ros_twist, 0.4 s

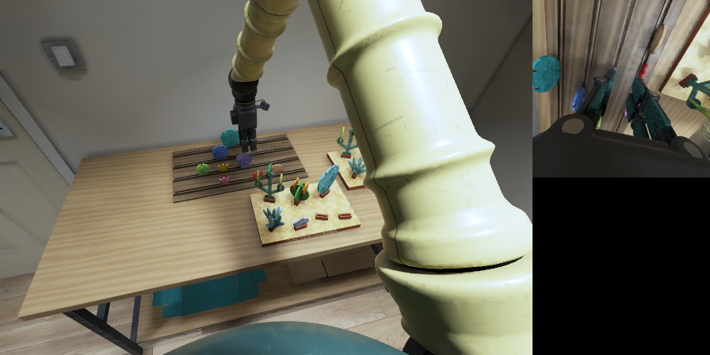R 832 -206 139, -1 0 -100, -100 7 1, 29. Base. Camera 127 -27 701, 66 -23 -71, -33 -94 0

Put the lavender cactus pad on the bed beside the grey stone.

twist: {linear: {x: 0.033, y: 0.008, z: -0.052}, angular: {x: 0.00, y: 0.00, z: -0.02}}
gripper: {position: 0.029}
cmd_vel: {linear: {x: 0.000, y: 0.000}, angular: {z: 0.000}}
